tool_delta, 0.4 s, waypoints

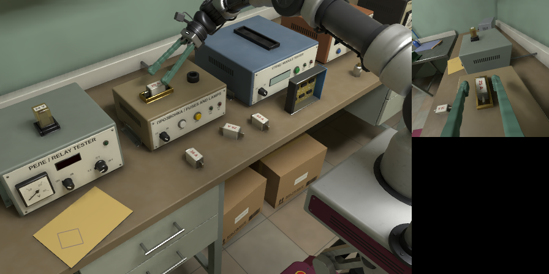R -144 580 949, -65 54 -53, -63 1 78, 57. Camera 776, -1 66 75, 100 1 0

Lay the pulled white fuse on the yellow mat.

R486501530499500500495
